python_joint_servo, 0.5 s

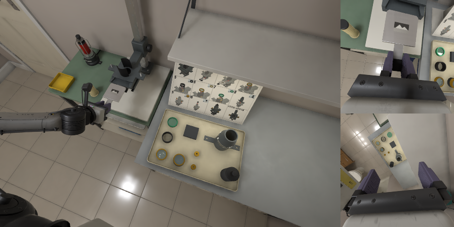R joints 125 6 -92 57 -59 100 -21, 554 18 711, 6 15 -99, 97 -23 2, 94. L joints 8 84 -52 129 0 -47 -91, 381 409 197, 71 5 -71, 8 -100 0, 22. Torso joints 631. Base. Head 24 66. Camera 214 24 817, 37 17 -91, 41 -91 0
right.servo_j([2.175, 0.105, -1.614, 1.001, -1.021, 1.742, -0.358])
right.gripper.move(0.094)
left.servo_j([0.138, 1.466, -0.913, 2.259, 0.007, -0.826, -1.585])
left.gripper.move(0.022)
torso.move(0.631)
base.move(0.000, 0.000, 0.000)
head.move(0.420, 1.152)

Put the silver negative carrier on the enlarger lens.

left.servo_j([0.170, 1.432, -0.903, 2.223, 0.055, -0.821, -1.642])
left.gripper.move(0.000)
